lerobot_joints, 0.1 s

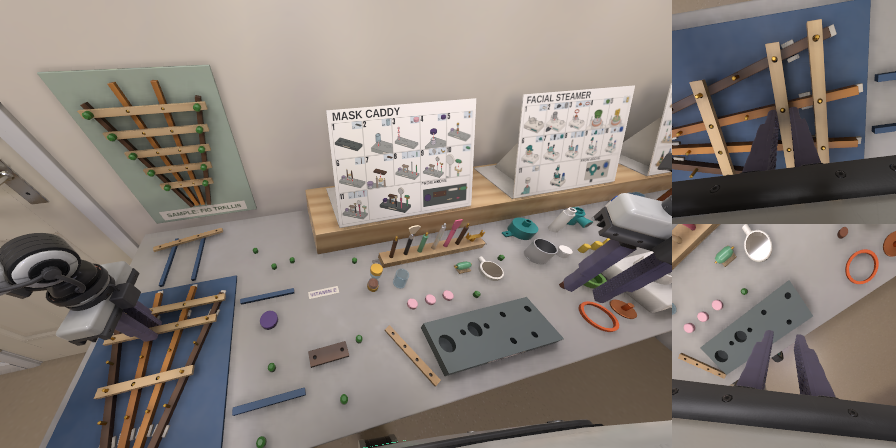R joints 73 103 -63 123 98 -96 -121, 289 -461 197, 1 0 -100, -62 -79 0, 30. L joints 97 73 -119 112 -97 69 -44, 385 370 33, 0 0 -100, 99 11 0, 17. Torso joints 354. Base. Head -7 45. Camera 151 -10 545, 70 -9 -71, -13 -99 0
{"right_j1.pos": 72.5, "right_j2.pos": 103.3, "right_j3.pos": -63.5, "right_j4.pos": 122.6, "right_j5.pos": 98.1, "right_j6.pos": -95.6, "right_j7.pos": -121.2, "right_grip.pos": 23, "left_j1.pos": 97.3, "left_j2.pos": 73.2, "left_j3.pos": -118.9, "left_j4.pos": 112.2, "left_j5.pos": -96.7, "left_j6.pos": 68.8, "left_j7.pos": -44.2, "left_grip.pos": 13, "t1.pos": 353.6, "forward.pos": 0.0, "left.pos": 0.0, "turn_left.pos": 0.0, "pan.pos": -7.3, "tilt.pos": 44.9}

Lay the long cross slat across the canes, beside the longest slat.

{"right_j1.pos": 72.5, "right_j2.pos": 103.3, "right_j3.pos": -63.5, "right_j4.pos": 122.6, "right_j5.pos": 98.1, "right_j6.pos": -95.6, "right_j7.pos": -121.2, "right_grip.pos": 23, "left_j1.pos": 97.2, "left_j2.pos": 73.2, "left_j3.pos": -119.0, "left_j4.pos": 112.2, "left_j5.pos": -96.8, "left_j6.pos": 68.7, "left_j7.pos": -44.2, "left_grip.pos": 25, "t1.pos": 353.5, "forward.pos": 0.0, "left.pos": 0.1, "turn_left.pos": 0.0, "pan.pos": -7.3, "tilt.pos": 44.9}
